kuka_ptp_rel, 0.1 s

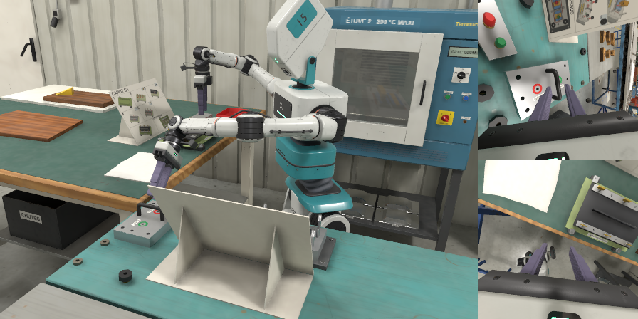R joints 136 68 -115 103 -70 105 -125, 400 -381 1123, 0 0 -100, -37 -93 0, 57. L joints 97 14 -106 68 -120 94 19, 656 224 1006, 40 56 -72, 42 59 69, 34. Torso joints 386. Base. Camera 675 1489 1622, -22 -90 -37, -97 23 1

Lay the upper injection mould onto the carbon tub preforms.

R: PTP_REL {A1 -0.04, A2 -0.08, A3 -0.01, A4 -0.07, A5 0.01, A6 -0.03, A7 -0.01}
L: PTP_REL {A1 -0.75, A2 0.27, A3 -0.38, A4 -1.05, A5 -0.50, A6 -1.26, A7 -0.55}
